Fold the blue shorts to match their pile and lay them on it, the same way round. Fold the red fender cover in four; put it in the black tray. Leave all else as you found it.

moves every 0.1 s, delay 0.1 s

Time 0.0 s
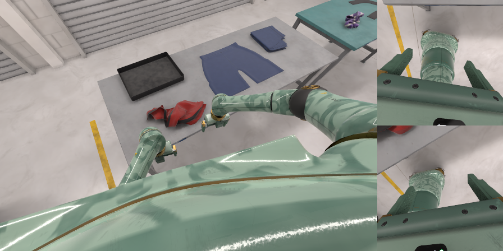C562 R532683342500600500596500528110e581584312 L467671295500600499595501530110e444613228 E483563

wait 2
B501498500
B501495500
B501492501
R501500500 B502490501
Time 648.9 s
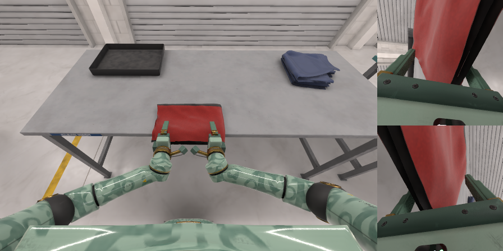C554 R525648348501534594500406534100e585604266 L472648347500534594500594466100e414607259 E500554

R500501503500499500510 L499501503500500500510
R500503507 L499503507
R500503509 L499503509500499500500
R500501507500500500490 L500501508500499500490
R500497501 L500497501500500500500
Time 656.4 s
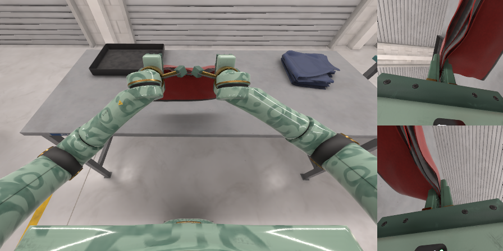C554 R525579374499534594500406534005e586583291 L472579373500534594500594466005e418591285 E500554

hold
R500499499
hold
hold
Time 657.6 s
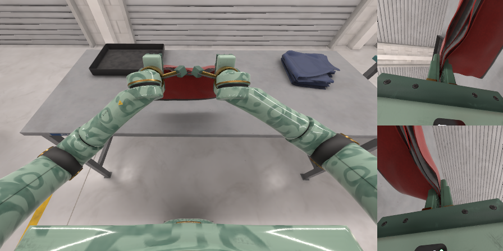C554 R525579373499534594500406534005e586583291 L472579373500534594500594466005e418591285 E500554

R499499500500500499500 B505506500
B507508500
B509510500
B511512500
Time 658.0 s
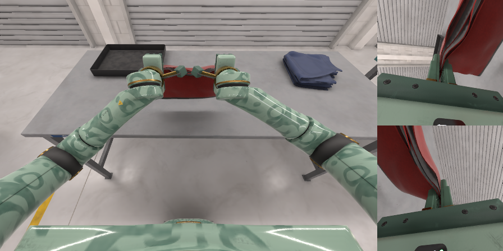C554 R525579373500534594500406534005e586583290 L472579373500534594500594466005e418591285 E500554

B513514500
B514517499
B516519499
B518520500
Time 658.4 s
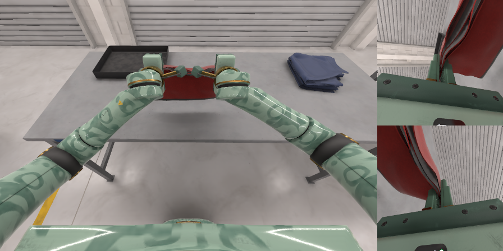C554 R525579373500534594500406534005e587583290 L472579373500534594500594466005e418591285 E500554

B519521500
B520523500
B522525500
B523526500
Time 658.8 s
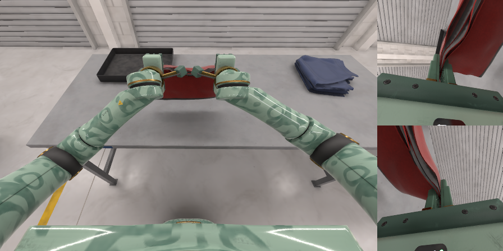C554 R525579373500534594500406534005e587583290 L472579373500534594500594466005e419591284 E500554

B524527499
B525528499
B525529500
B526531500
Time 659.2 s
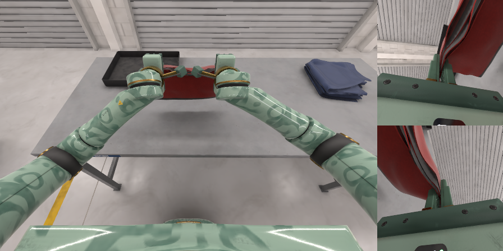C554 R525579373500534594500406534005e587583289 L472579373500534594500594466005e419591284 E500554

B527531499
B528531499
B528531500
B528532500
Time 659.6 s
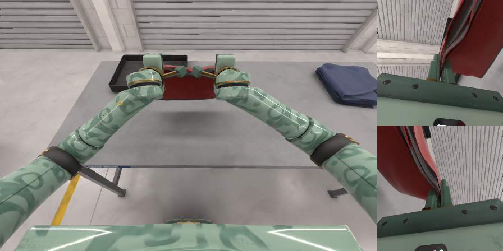C554 R525579373500534594500406534005e587583289 L472579373500534594500594466005e419591284 E500554

B528532500
B528532499
B527531499
B527531499
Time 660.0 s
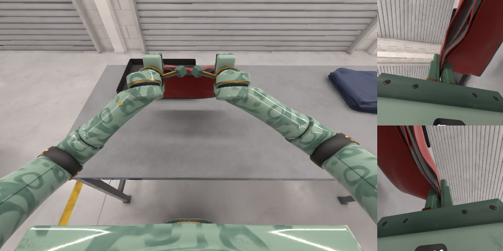C554 R525579373500534594500406534005e588583289 L472579373500534594500594466005e419591284 E500554

B527531500
B526530500
B525529500
B525528500
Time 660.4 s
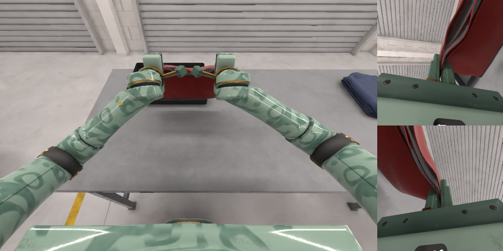C554 R525579373500535594499406535005e588583289 L472579373500535594500594465005e419591284 E500554

B524526499
B522525499
B521524500
B520523500
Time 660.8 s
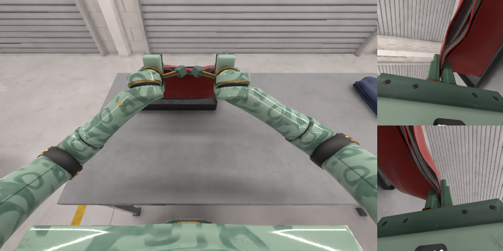C554 R525579373500535594500406535005e587583289 L472579373500535594500594465005e419591284 E500554

B518522500
B517520500
B515517500
B514515499
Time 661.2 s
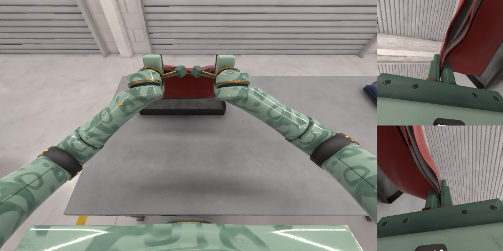C554 R525579373500534594499406534005e587583290 L472579373500534594500594466005e419591285 E500554

B512513499
B510512500
B508510500
B506507500
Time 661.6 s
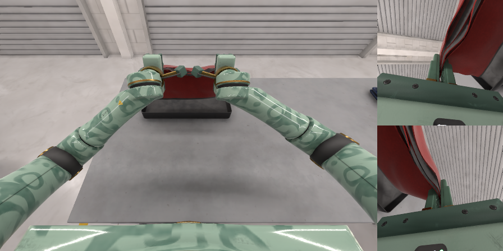C554 R525579373500535594500406535005e586583290 L472579373500534594500594466005e418591285 E500554

B504505500
B503503500
hold
hold
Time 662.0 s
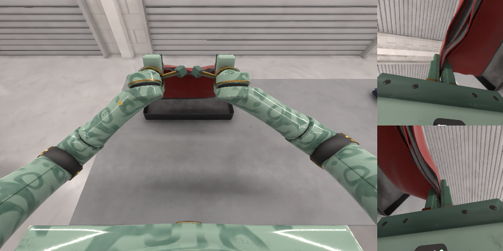C554 R525579373500534594500406534005e586583291 L472579373500534594500594466005e418591285 E500554

hold
hold
hold
hold
R500499506 L500499506
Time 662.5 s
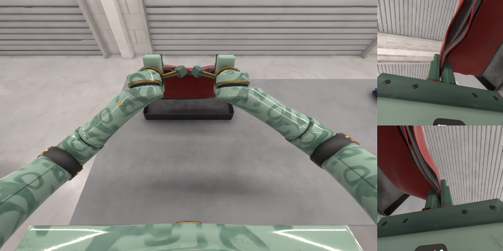C554 R525579373500534594500406534005e586583291 L472579373500534594500594466005e418591285 E500554

R500499513 L500499513
R500500520 L500499520
R500500525 L500500525
R500499527 L500499527
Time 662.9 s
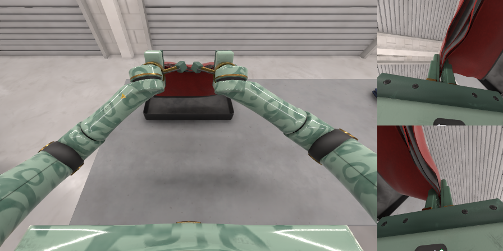C554 R525579380500535594500406535005e584581293 L472579380500535594500594465005e419589288 E500554

R499499527 L500499526
R499499526 L500499526
R499499526 L500499526
R500499527 L500498527
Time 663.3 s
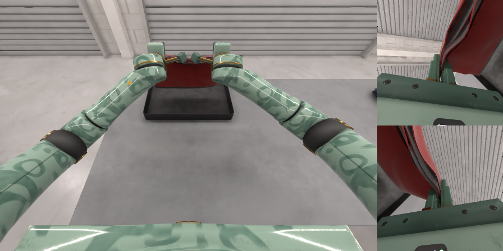C554 R524579393500535594500406535005e581577297 L471579392500535594501594465005e421584293 E500554

R500499527 L500499527
R500499527 L500499527500499500500
R500499526501499500500 L500499526
R500499526 L501499526
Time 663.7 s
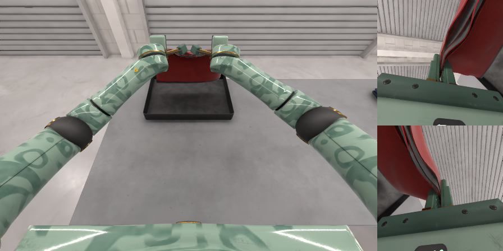C554 R525579405500534594500406534005e575572301 L471579404499535594501594465005e426578298 E500554

R499499526 L500499526501500501500
R499499525 L500498524
R500499522 L500498521
R500499516 L500498517
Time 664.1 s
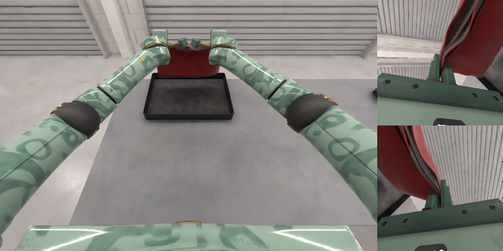C554 R524579416499534594500406534005e568566305 L471579416499534594500594466005e432570303 E500554

R500499511 L501499511
L500499505
R500498501
hold
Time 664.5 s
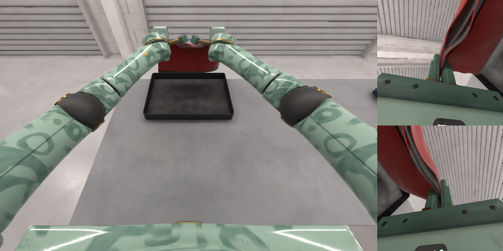C554 R524579421499534594500406534005e562562307 L471579420499534594500594466005e437565305 E500554

hold
hold
hold
hold
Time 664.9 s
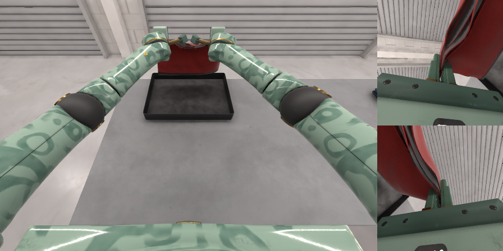C554 R524579421499534594500406534005e562562307 L471579420499534594500594466005e437565305 E500554

L500499498
hold
hold
hold
